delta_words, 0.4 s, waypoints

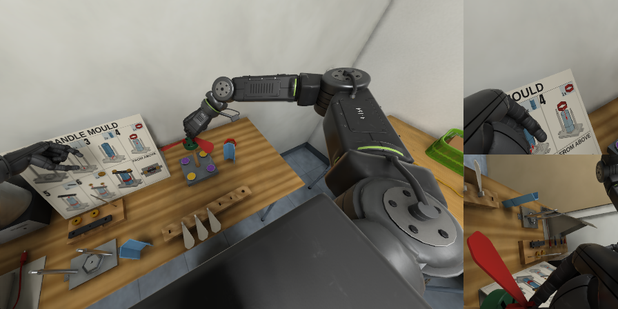R -140 412 386, -45 85 27, -55 -3 -83, 0, tips 13 32 105, 14 45 106, 5 37 55, -8 35 50, -18 34 45. L -437 361 242, 53 82 21, 26 7 -96, 16, tips 13 -19 105, 13 -60 106, 5 -36 62, -9 -33 56, -18 -33 50. Base. Head -27 54. Camera 654, 0 81 59, 100 0 0

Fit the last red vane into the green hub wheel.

R right 1 down 6 near 3t501507498i502490497m500500500r500500500l500500500 L right 0 close 1t501500500i500501500m500500500r500500500l500500500 B500500500
